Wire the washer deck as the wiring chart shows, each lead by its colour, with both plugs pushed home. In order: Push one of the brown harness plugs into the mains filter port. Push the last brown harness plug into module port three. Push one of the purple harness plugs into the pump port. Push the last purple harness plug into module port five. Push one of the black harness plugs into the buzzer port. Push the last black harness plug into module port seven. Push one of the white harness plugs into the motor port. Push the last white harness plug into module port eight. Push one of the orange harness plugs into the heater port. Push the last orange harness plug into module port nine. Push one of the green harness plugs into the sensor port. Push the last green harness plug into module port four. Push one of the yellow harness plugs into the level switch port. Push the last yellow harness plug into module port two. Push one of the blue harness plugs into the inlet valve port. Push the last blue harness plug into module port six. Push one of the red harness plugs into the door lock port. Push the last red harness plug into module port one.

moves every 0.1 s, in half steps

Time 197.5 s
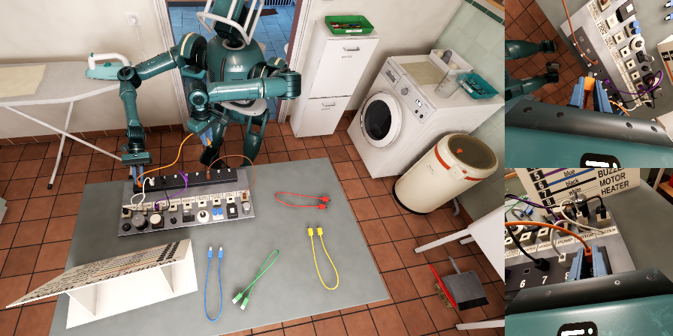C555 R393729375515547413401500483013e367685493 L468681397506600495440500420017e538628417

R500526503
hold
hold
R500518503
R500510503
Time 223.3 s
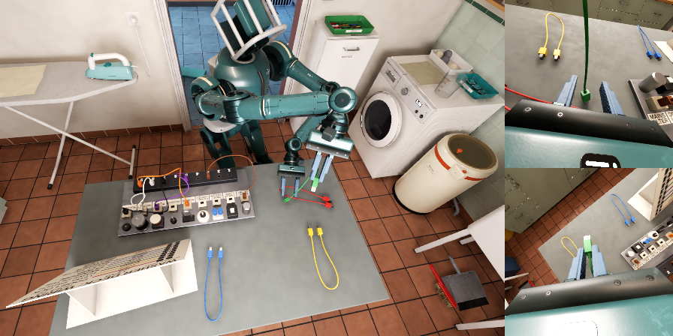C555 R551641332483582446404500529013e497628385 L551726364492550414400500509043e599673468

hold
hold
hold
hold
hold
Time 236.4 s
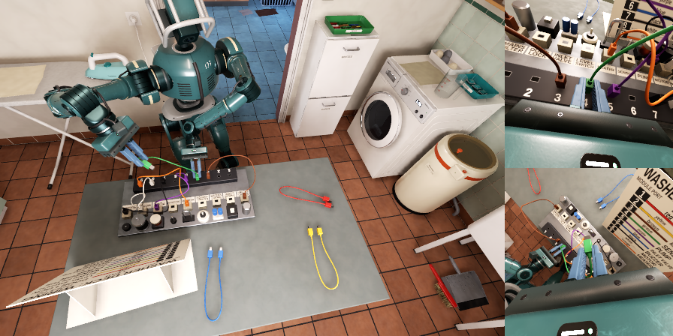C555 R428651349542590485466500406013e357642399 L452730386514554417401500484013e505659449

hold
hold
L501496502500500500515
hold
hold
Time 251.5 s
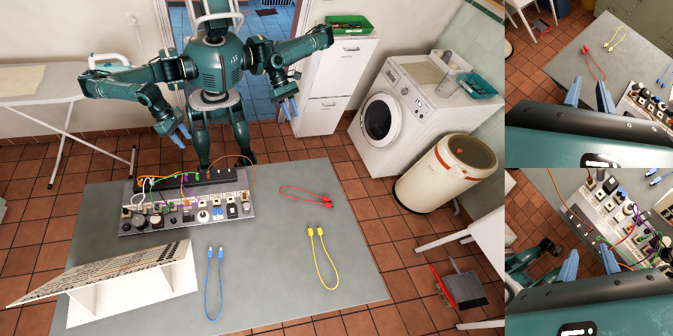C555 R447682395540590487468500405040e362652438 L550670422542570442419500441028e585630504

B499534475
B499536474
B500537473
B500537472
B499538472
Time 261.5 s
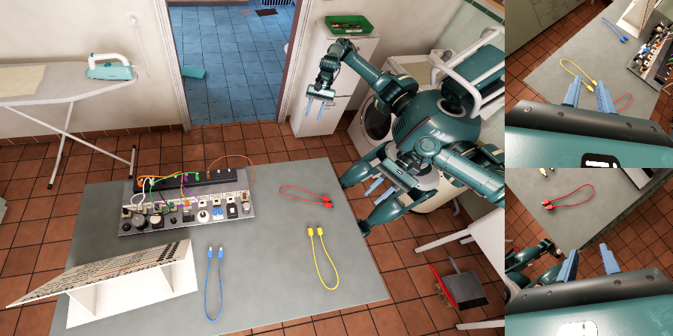C555 R576682436487591460405500532040e617652522 L604670333442570457440500580028e687630301

B514531475
B512528477
B511526479
B509522482
B508518485
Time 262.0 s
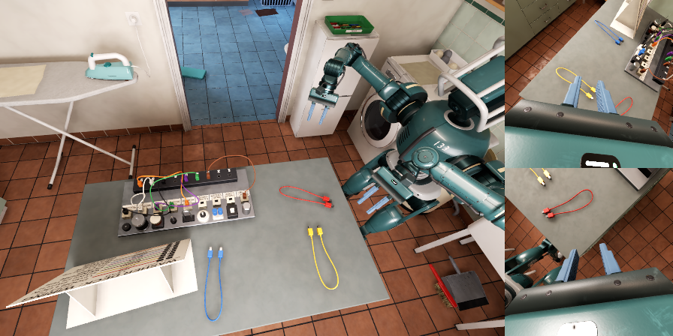C555 R577682430483591461408500540040e625652513 L596670325439570462447500585028e676630286

B506514489
B504511492
B502506495
hold
hold
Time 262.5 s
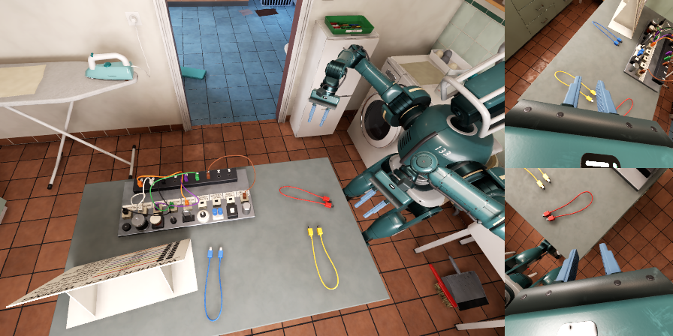C555 R577682429482591461409500542040e627652510 L594670323438570464450500586028e672630282

hold
hold
L489500495503510498512
L477502492508522494500
L462506486513538491500
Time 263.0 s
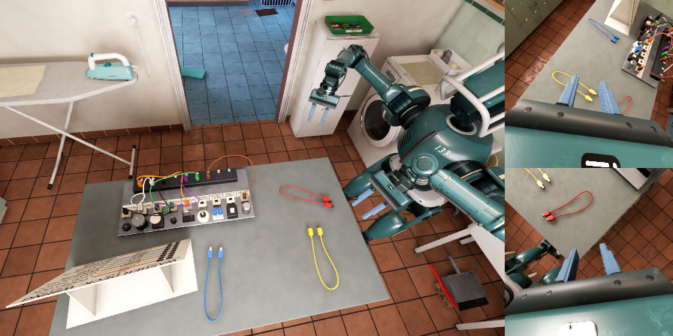C555 R577682429482591461409500542040e627652510 L591670323437572471456498590040e673632280

L451510484515552487500
L448518483512560486500
L453528487509562489500
L459540491504564492500
L464548492502566496500
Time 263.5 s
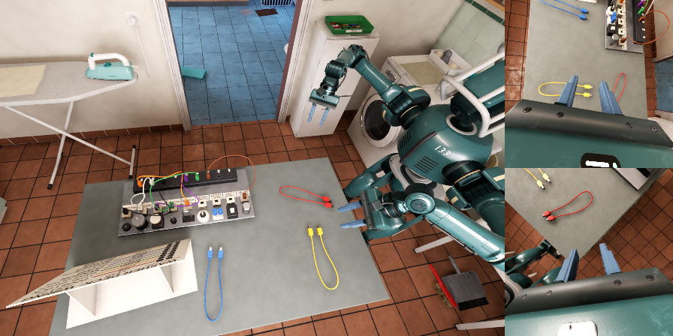C555 R577682429482591461409500542040e627652510 L580675319441580508502491600040e674645273

L469560495500566503500
L477570499500564507500
L487578502500564510500
L496582501502564513500
L504590502506564515500e490560497
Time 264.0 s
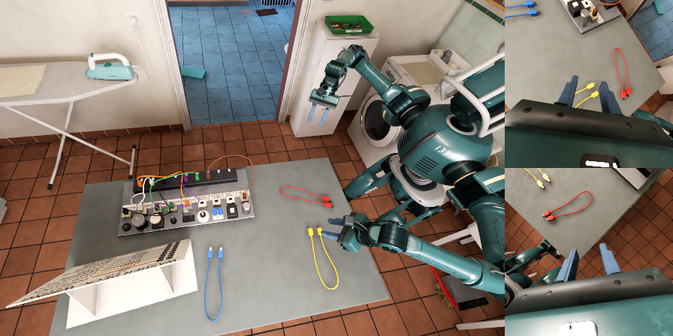C555 R577682429482591461409500542040e627652510 L574695319455577545563492577040e670661272

L514598502507562517500
L525604504510562517500
L535606504513560515500
L544608502515558514500
L547602503517554513500
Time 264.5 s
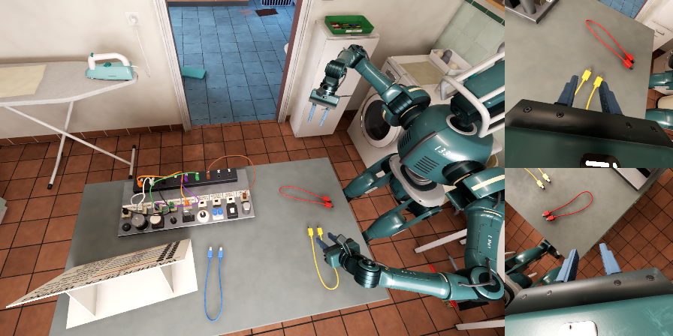C555 R577682429482591461409500542040e627652510 L581723320478565573595497531040e668679273

L541578502516540508500
L530552500511526505500
L516526501505514504500
hold
hold
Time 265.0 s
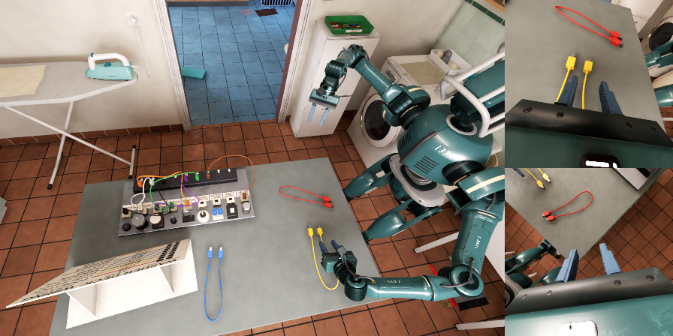C555 R577682429482591461409500542040e627652510 L588735320492557582600500509040e665688276

hold
hold
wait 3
L497508522500500500492
L493516545
L490522557
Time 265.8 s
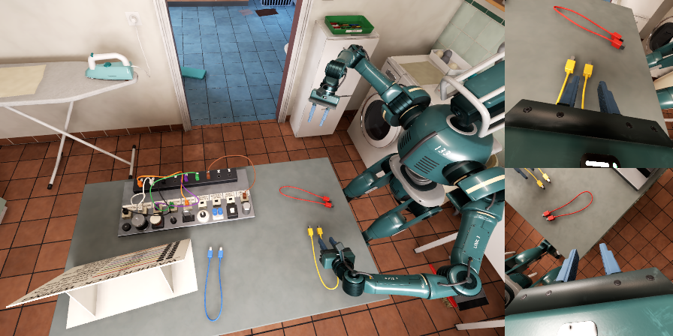C555 R577682429482591461409500542040e627652510 L587736323492557582600500509035e665689277

L489522553
L494520542
L497516527
L499514518
L498516514500500500497
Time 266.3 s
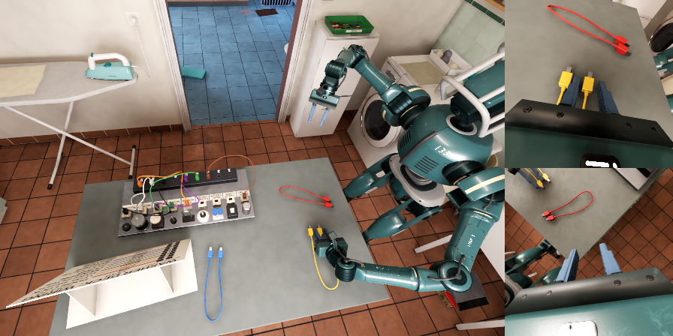C555 R577682429482591461409500542040e627652510 L585742335492557582600500509032e662692280

L497518510500500500497
L498524511
L498526511
L498526511497500500500
hold
hold
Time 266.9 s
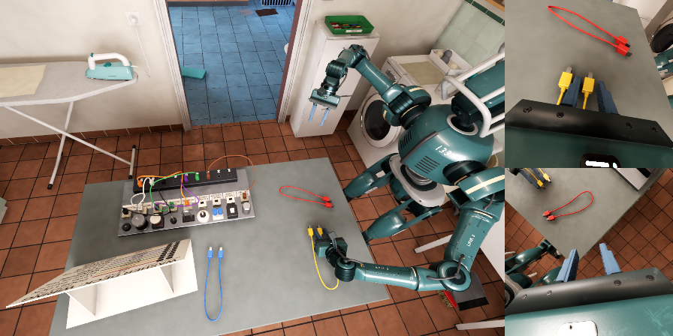C555 R578682429482590461409500542040e627652510 L585742335492556582600501509030e662693280

L498512511e497494500
L500498507
L502496486
L503498463
L503508470
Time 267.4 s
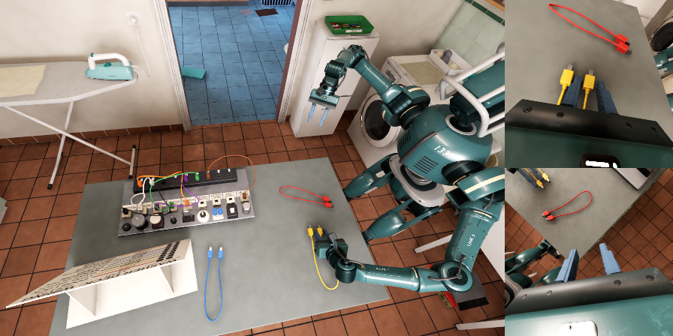C555 R577682429482591461409500542040e627652510 L585742332492557582600500509029e662691279

L500518497
L499518518
L498518531
L498522538
L497526540
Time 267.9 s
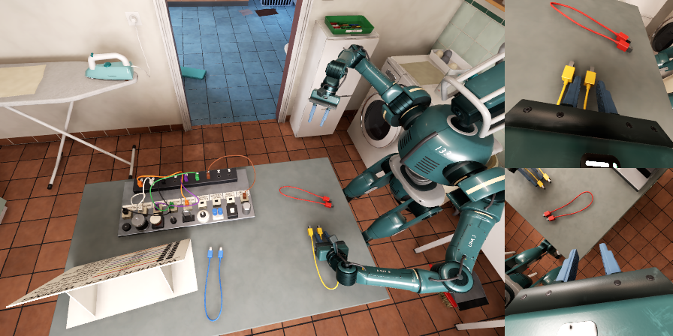C555 R577681428482591461409500542040e627652510 L585742332492557582600501510029e662691280

L500526537
hold
hold
hold
L501522529
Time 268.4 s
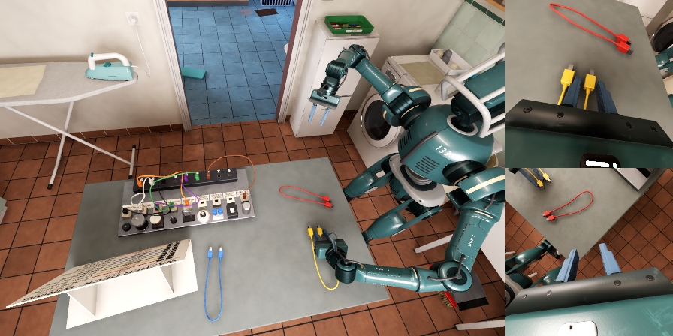C555 R578681429482591461409500542040e627652510 L585742333492557581600501510030e661691280

L501516529
L501512529
L500506527
L501504524
L499500518
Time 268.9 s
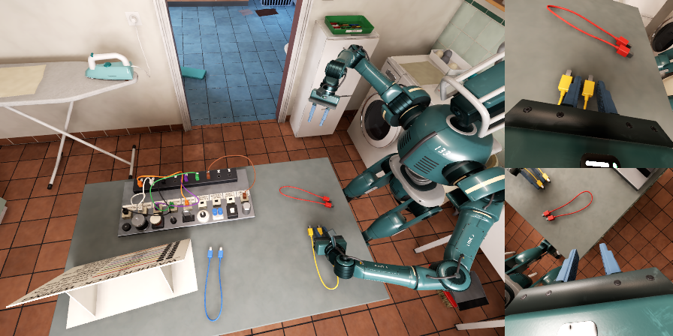C555 R577682429482591461409500542040e627652510 L585742337492558581600500509029e661691280

L500500510
hold
hold
hold
hold
L500500497
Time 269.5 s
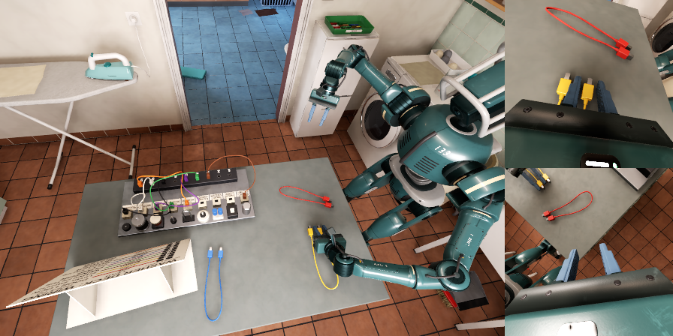C555 R577682429482591461409500542040e627652510 L585742338492557582600500509029e661692280

hold
hold
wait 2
L502500499500500500471
hold
hold
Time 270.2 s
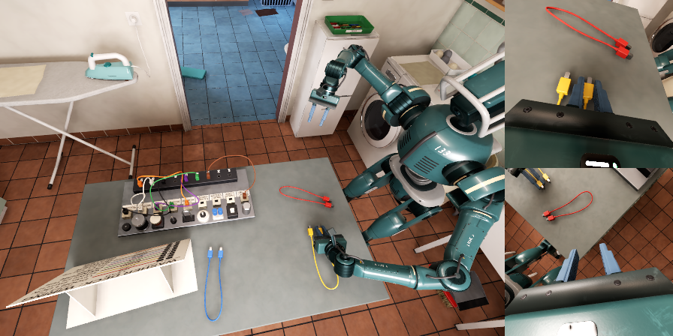C555 R577682429482591461409500542040e627652510 L585742337492557582600500509018e661692280

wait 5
L500502503
hold
hold
hold
L500490500
R500500497 L497474500499498498500
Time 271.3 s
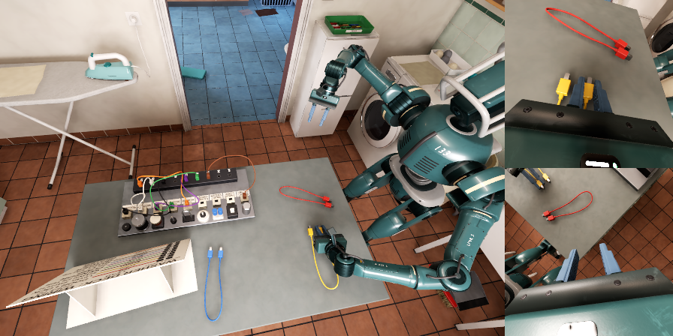C555 R577682429482591461409500542040e627652510 L585741338492557582600500509017e661691280

R501502487497500502500 L485446493498490497500
R500504470494500505503 L471426487492482493500
R499506448490498507500 L451410474486468488500
R498508432487496509500 L436400463481454484500e488420494
R498512427483496510500 L433398452480444483500
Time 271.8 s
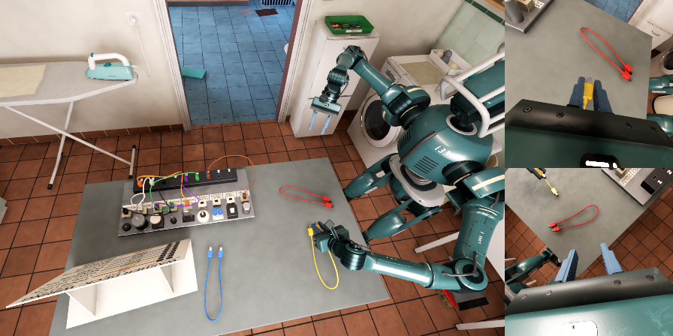C555 R577683418479587455409499541043e624652507 L575721332480566572594493532017e660678278

R500514428481496511500 L439402451480442483500
R498518432480496510500 L449410451480440483500
R497518438482494509500 L457416452483438483500
R499520444482494509500e486506488 L465422456484436485500
R500522446482496509500 L470426460487436485500
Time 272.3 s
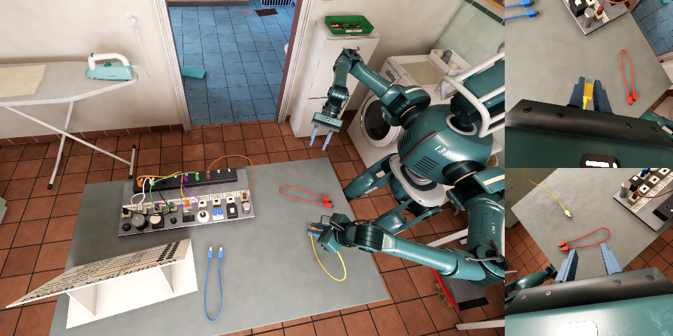C555 R576688399473574439407497537043e619654502 L561696318458583538556491582017e658657280

R501524450480496507500 L479428468489436488500
R502528452482494506500 L484430475490436490500
R503530453482496506500 L488428487492436493500e492432536
R506530454484498505500 L490428497495434496500e490430544
R511532455485498503500 L493426508494434499500
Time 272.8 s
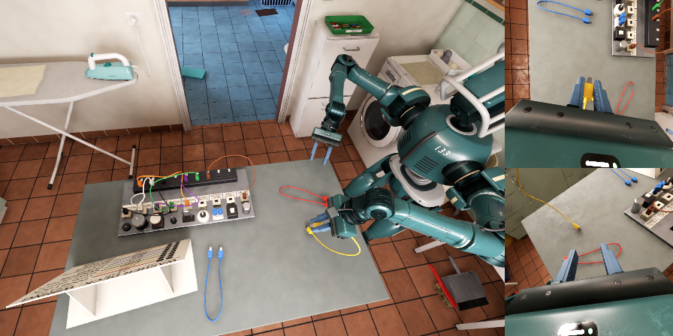C555 R577696386472562427406497534043e614658498 L557676314452588503499495600017e656639289

R513534453485498503500 L495426516494434502500
R513538453485500503500 L496424528495434506500
R514538455486500501500 L497422537494434509500
R515538457488500501500 L499424543492440509500
R512540459488502501500 L500432540492448509500
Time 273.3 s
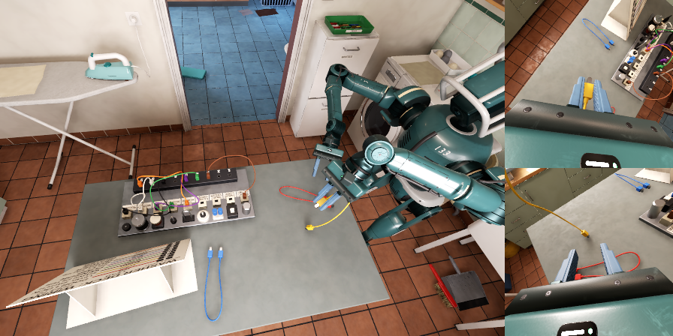C555 R581706374471553420406499533043e609666492 L557656323454584469444500583017e651624308

R507542465e485544476 L500450527495464506500
R500540473e488536477 L501466514497480502500
R496540478498500501500e491532482 L501480504
R494540482e492526479 L501486502
R494540482e493528480 L500484500
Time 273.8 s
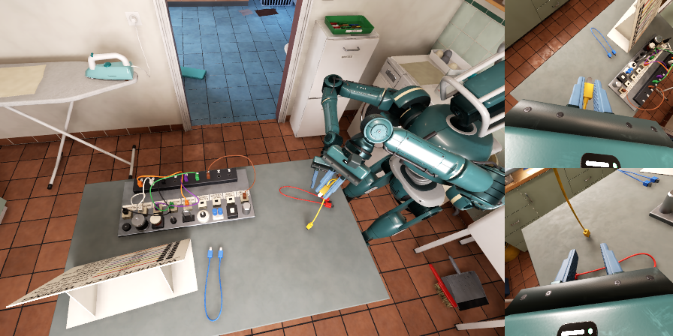C555 R580716367471550419406500534043e605676485 L557649326457582462433500574017e648621319

R493538483e495530484 L500482500
R494534485e495524484 L500480500
R495530486 L500478500
R497522490 L500480500
R498514494 L500484500
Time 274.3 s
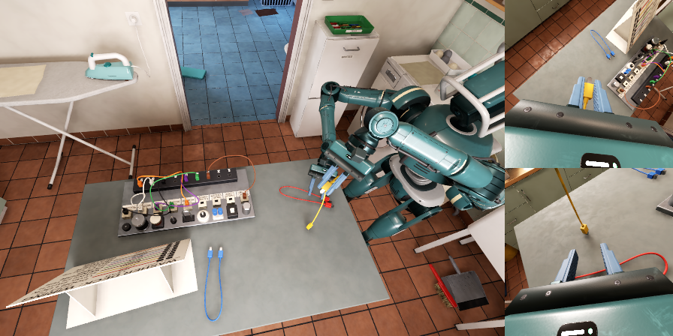C555 R579725363471550419406500534043e604682481 L557643326457582462433500575017e648620321

R498506497
hold
hold
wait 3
R501500502
hold
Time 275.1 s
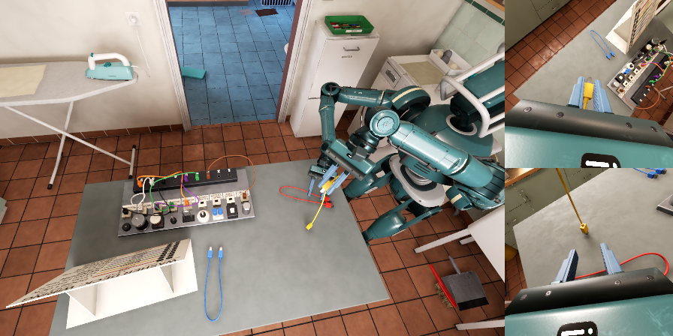C555 R579726363471550419406500534043e604683480 L557643326457582462433500575017e648620322

R501502502
hold
R500500500
L499502498
L496512491
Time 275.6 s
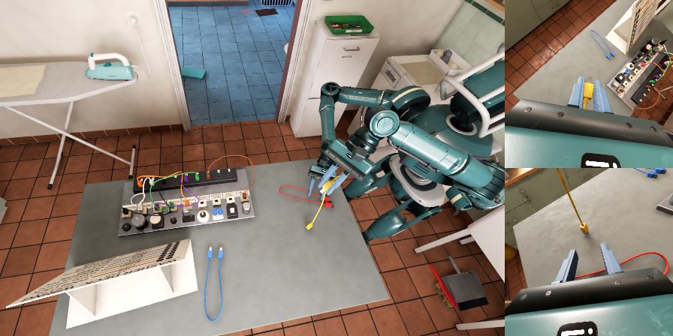C555 R579726363471550419406500534043e604683481 L557643325457582462433500575017e648620322

L489526478498498501500
L480546463498498504500
L473562450496500505500
L470568442495500506500
L469570441495498506500
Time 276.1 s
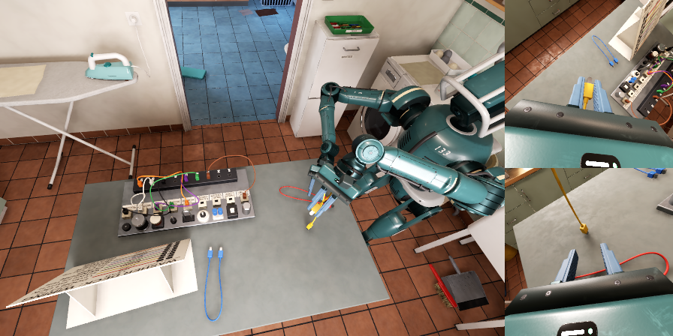C555 R579726363471550419406500534043e604683481 L550657313454579459433500574017e647625314

L470570442495498504500
L470570442495500504500
L471570440495500506500
L472570441495500506500
L471572444495500506500e487536485
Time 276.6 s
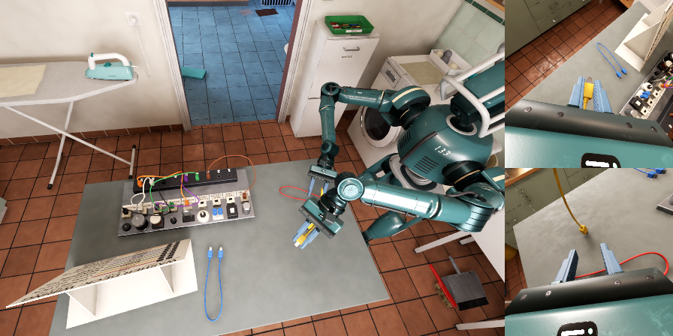C555 R579726363471550419406500534043e604683481 L542677298451575455432500573017e643635308

L472574448495498506500
L479580461495498506500e485548483
L484586472493500508500e489550481
R500500500 L489590478492500509500e491550482
L491590482492500509500e493552483
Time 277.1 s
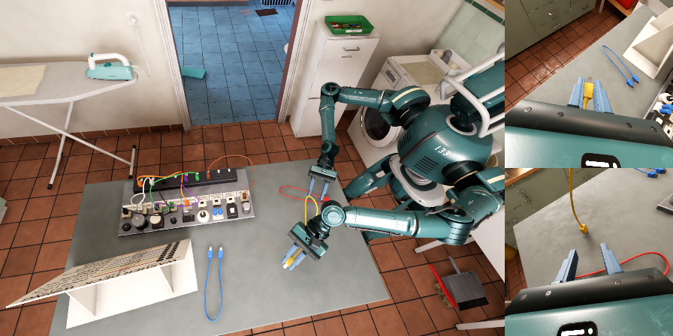C555 R579726363471550419406500534043e604683481 L537699289447569450431500572017e640648304

L492590486492500509500e490552490
L492594486492498509500e488560497
L492594486492498509500e490564500
L492592486493500508500
L492586486492500506500
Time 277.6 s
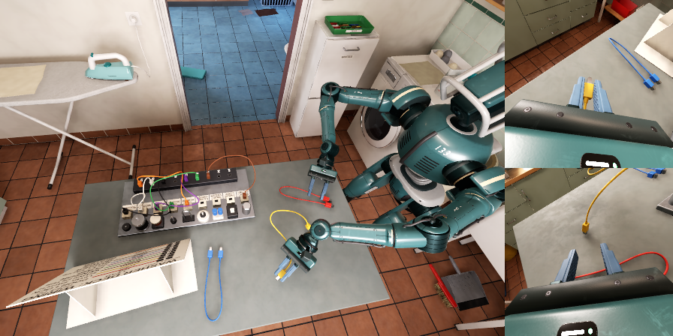C555 R579726363471550419406500534043e604683481 L535724285443561445430500572017e637664303

L492580489492500506500
L495568494e497558512
L500554497498500504500
L500536497
L498522501
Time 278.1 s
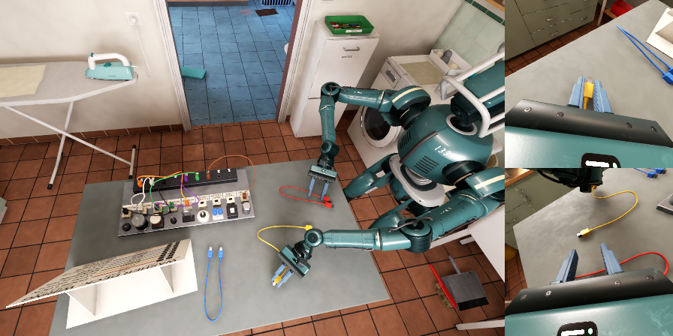C555 R579726363471550419406500534043e604683481 L534739283441557443430500572017e635677307

L500510500
hold
hold
hold
L500506500
L500514500
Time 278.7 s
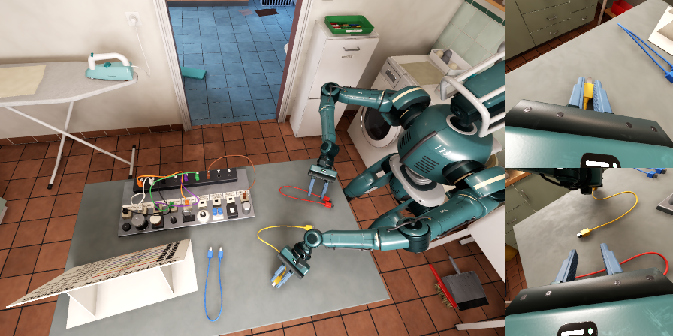C555 R579726363471550419406500534043e604683481 L534741283441557443430500572017e635678307

L500518500
L500516500
L498510501
hold
hold
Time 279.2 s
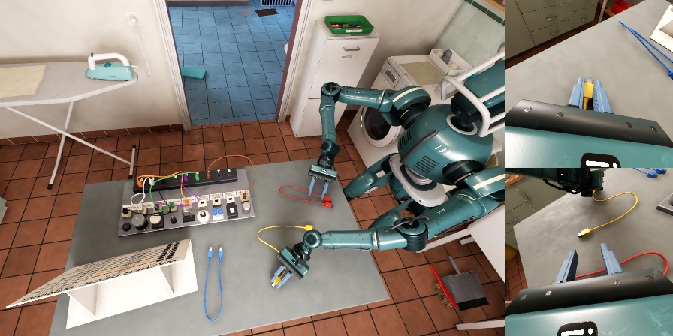C555 R579726363471550419406500534043e604683481 L534743283441557443430500572017e635681309

L500508500502500499510
L500508500502500499507
hold
hold
hold
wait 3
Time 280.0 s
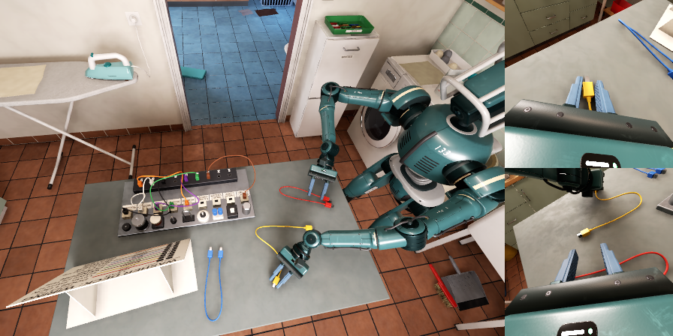C555 R579726363471550419406500534043e604683481 L534743284441557443430499572024e635681309

L503502498499498498504
L504498499499496498500
L507496502500490500500
L509496508501484502500
L507500510500484500500
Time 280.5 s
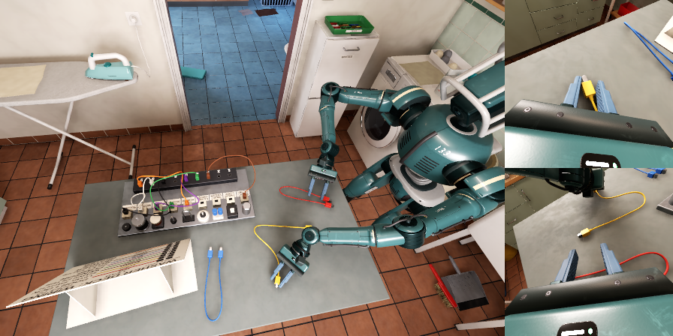C555 R579726363471550419406500534043e604683481 L535742284445557439425500567028e634681311

L506504508500488500500
hold
L501500502500498500500
hold
hold
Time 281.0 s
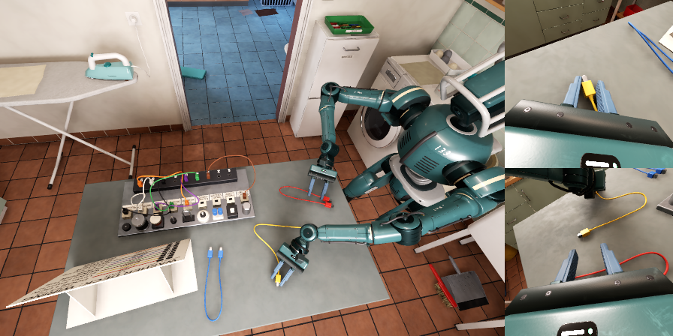C555 R579726363471550419406500534043e604683481 L536743285449557436422500562028e633682313

L503498500
L507496500
L508498501
L508504501
hold
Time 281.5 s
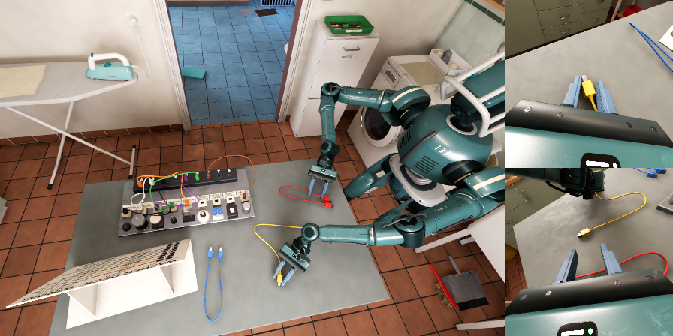C555 R579726363471550419406500534043e604683481 L538743286449557436422500562028e634680311

hold
hold
L503498500
L507498502
L508498501
L508502501
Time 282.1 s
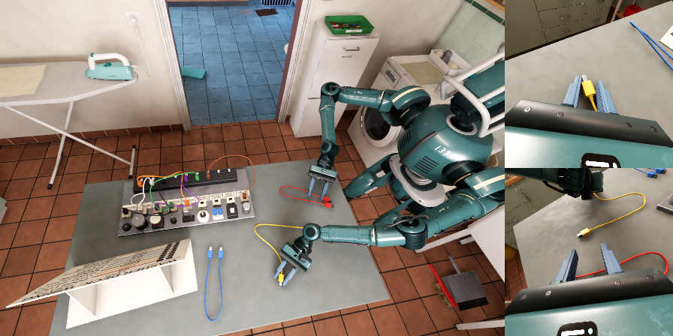C555 R579726363471550419406500534043e604683481 L539743286449557436422500562028e634679309

hold
hold
hold
L500502500500500500490
L500500500500500500490
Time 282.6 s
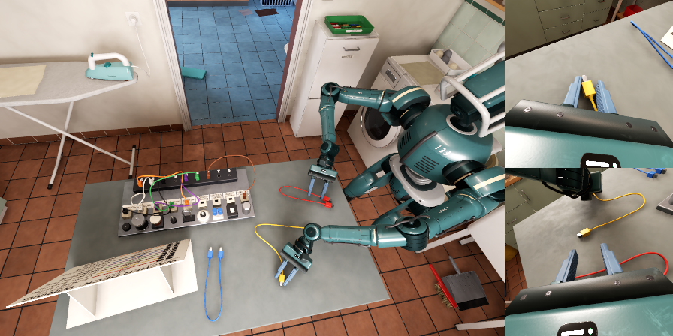C555 R579726363471550419406500534043e604683481 L540743286449557436422500562026e635679309

L500500500500500500490
L500502500500500500482
hold
hold
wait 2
L500490500
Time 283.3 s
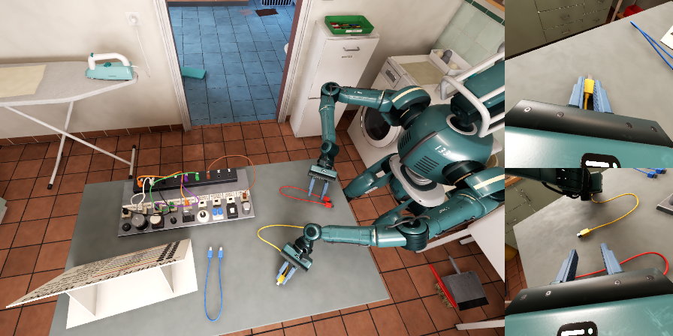C555 R579726363471550419406500534043e604683481 L540743286449557436422500562017e635679309

R500498500 L501472502502500499500
R503492500 L505442506502496499500
R507482502 L511418515503494498500
R511470505 L522396523506490495500
R515460504499498498500 L532382534510484493500
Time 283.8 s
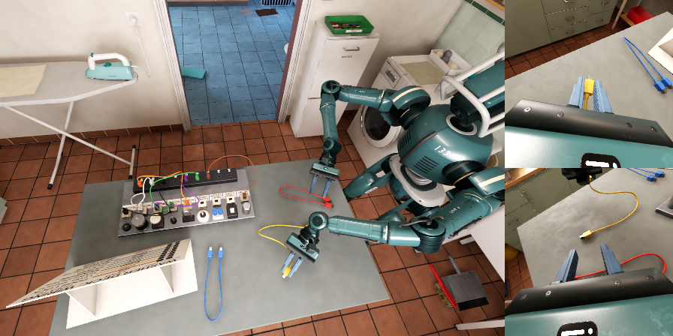C555 R580721364471550418406500534043e604681482 L543723290454561435418500558017e636667304

R515458504 L538378542513482491500e512418496
R516462505500498500500 L539380546517484490500
R515468504498498501500 L541382549519488489500
R515472504500498503500 L546384553519490489500
R515478504501498502500e500478507 L549384553520492490500
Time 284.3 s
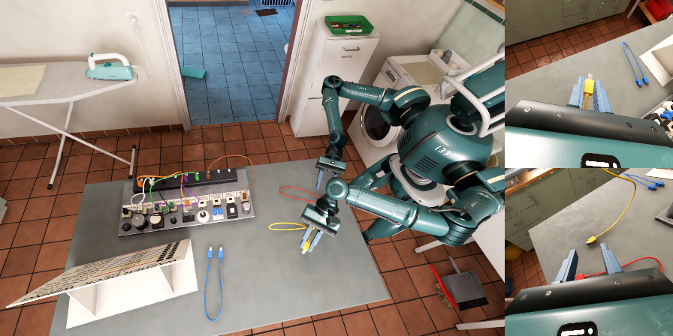C555 R585712365472549418405500532043e605676484 L555691303467574441412500548017e640647303

R514482505 L551382552520496490500
R514486502500498500500 L552382551516502491500
R511488502500498500500 L551384549510506493500
R511494502502496499500 L548388545506508495500
R510500500 L543398538505508496500
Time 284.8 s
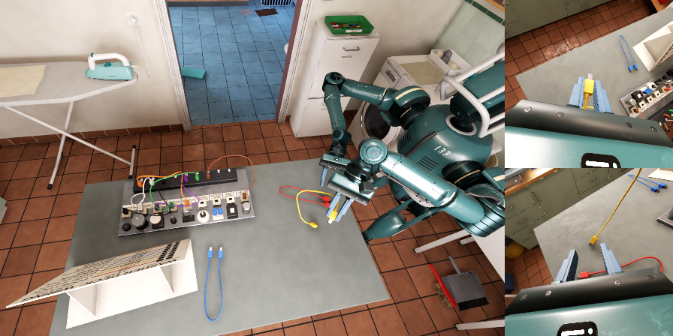C555 R588709366474550417405500530043e605673485 L568660315470581450414500552017e647632304

R505514494 L531426525503506498500
R499528486 L517454513
R494538482 L505474504
R494540482 L500484500
R494540482 L500486500
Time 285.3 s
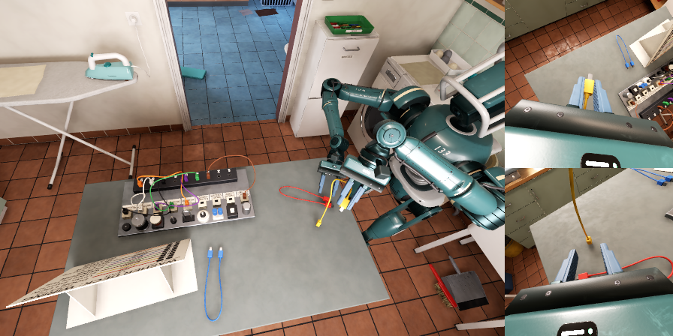C555 R588716362474550417404500530043e604678482 L572650318470582452415500553017e650627306

R494538482 L500482500
R495534484 L500478500
R495530486e498520484 L500476500
R497522490e499514488 L500480500
R500516493e499508496 L500486500
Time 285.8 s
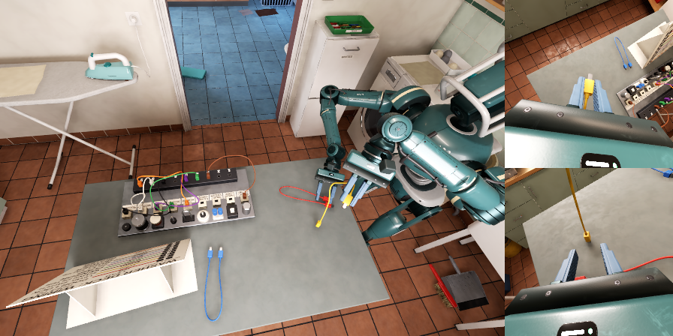C555 R586725358474550418404500530043e603685477 L572645318470582452415500553017e650625309

Re499504496
L500498500
hold
hold
R497508485
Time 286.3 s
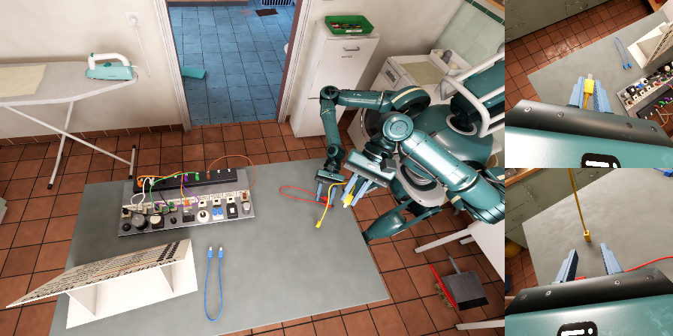C555 R586726357474550418405500530043e603685477 L572644318469582452415500553017e650624309

R494516468
R492524449503502500500
R490530435e488520429
R489530438503502500500
R490528453
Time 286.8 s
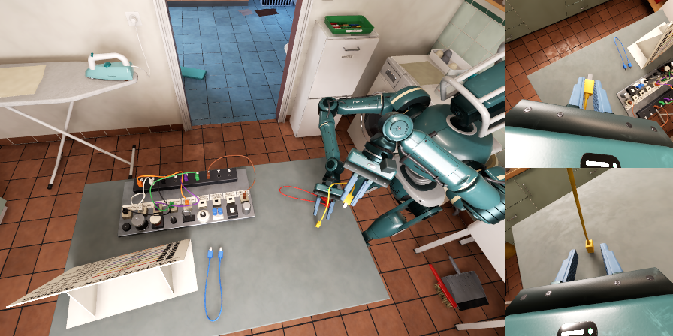C555 R584733343473552419405499531043e601690462 L572644318470582452415500553017e650624309

R490526463
R489522468
R491516477
R495512486
R498506494
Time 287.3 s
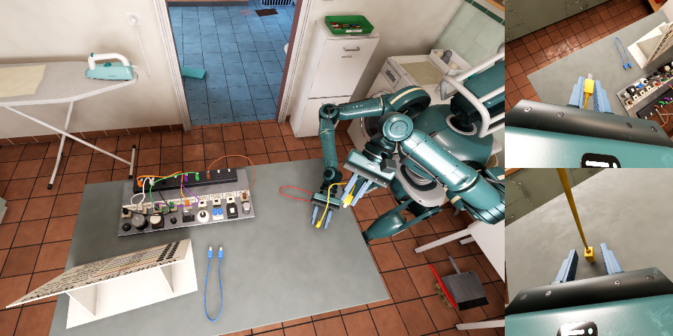C555 R581738337473552419405499531043e601693454 L572644318469582452415500553017e650624309

R500502497
hold
hold
R498496504
R498492507
